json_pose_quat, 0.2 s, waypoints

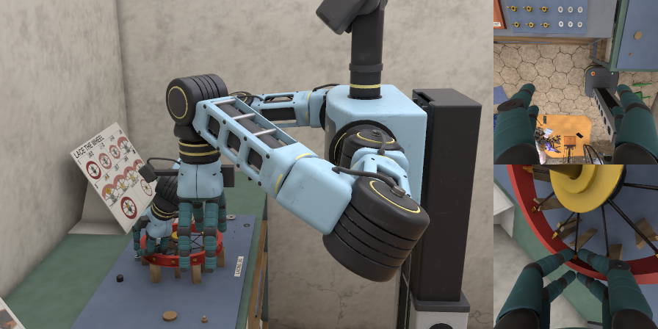R 569 -122 89, 45 -27 -85, -56 65 -50, 4, tips 19 -10 130, 19 10 130, -19 9 130, -19 -8 129. L 331 341 334, 0 0 -100, 0 -100 0, 112, tips 19 66 131, 19 -66 131, -19 -66 131, -19 66 131. Base. Camera 202 1058 683, 8 -95 -30, -100 -8 -2
{"right": {"position": [0.569, -0.122, 0.089], "rotation": [0.166, -0.355, 0.894, -0.216], "gripper": 0.004, "thumb": [0.019, -0.010, 0.130], "index": [0.019, 0.010, 0.130], "middle": [-0.019, 0.009, 0.130], "ring": [-0.019, -0.008, 0.129]}, "left": {"position": [0.331, 0.341, 0.334], "rotation": [0.000, 1.000, 0.000, -0.001], "gripper": 0.112, "thumb": [0.019, 0.066, 0.131], "index": [0.019, -0.066, 0.131], "middle": [-0.019, -0.066, 0.131], "ring": [-0.019, 0.066, 0.131]}, "base": [0.000, 0.000, 0.000]}

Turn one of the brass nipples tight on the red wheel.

{"right": {"position": [0.569, -0.127, 0.095], "rotation": [0.139, -0.305, 0.939, -0.082], "gripper": 0.007, "thumb": [0.019, -0.012, 0.130], "index": [0.019, 0.011, 0.130], "middle": [-0.019, 0.011, 0.130], "ring": [-0.019, -0.011, 0.130]}}
